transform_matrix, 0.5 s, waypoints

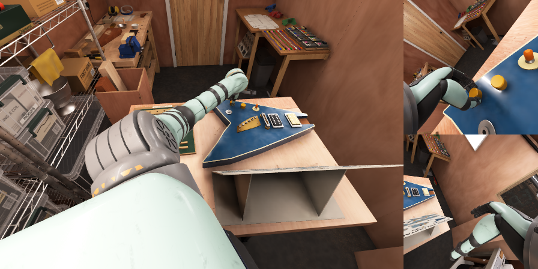R 340 38 574, 0 0 -100, 100 0 0, 81, tips 13 -10 103, 18 89 104, 3 90 105. L 508 593 61, -1 0 -100, -57 -82 1, 16, tips 13 -24 104, 20 -52 105, 5 -53 105. Base. Head 60 49. Camera 32 70 605, 32 57 -75, 87 -50 0
right matrix: -0.002 1.000 -0.001 0.340 1.000 0.002 -0.001 0.038 -0.001 -0.001 -1.000 0.574; gripper: 0.081; thumb: 0.013 -0.010 0.103; index: 0.018 0.089 0.104; middle: 0.003 0.090 0.105
left matrix: 0.821 -0.571 -0.007 0.508 -0.571 -0.821 -0.003 0.593 -0.004 0.007 -1.000 0.061; gripper: 0.016; thumb: 0.013 -0.024 0.104; index: 0.020 -0.052 0.105; middle: 0.005 -0.053 0.105
base: 0.000 0.000 0.000
head: 1.052 0.850

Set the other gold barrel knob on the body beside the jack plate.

right matrix: -0.001 1.000 -0.004 0.339 1.000 0.001 -0.001 0.038 -0.001 -0.004 -1.000 0.574
left matrix: 0.826 -0.563 -0.007 0.508 -0.563 -0.826 -0.002 0.593 -0.005 0.006 -1.000 0.061; gripper: 0.022; thumb: 0.012 -0.021 0.105; index: 0.020 -0.056 0.106; middle: 0.005 -0.057 0.105
head: 1.049 0.849
